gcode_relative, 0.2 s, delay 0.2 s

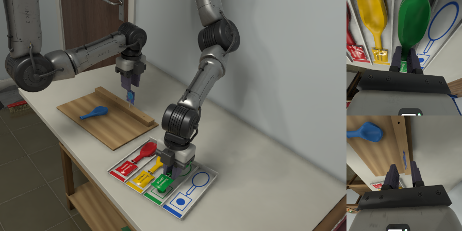R 61 55 928, 0 0 -100, -16 99 0, 30. L 413 -37 846, 0 0 -100, 97 26 0, 17. Base. Camera 861 -503 1470, -59 58 -56, 64 76 11

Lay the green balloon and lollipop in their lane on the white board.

T1 G91 G1 X-0.2 Y1.7 Z-11.7
T2 G91 G1 X-0.4 Y-0.1 Z-7.7 A0.0 B0.0 C0.0 S0.0
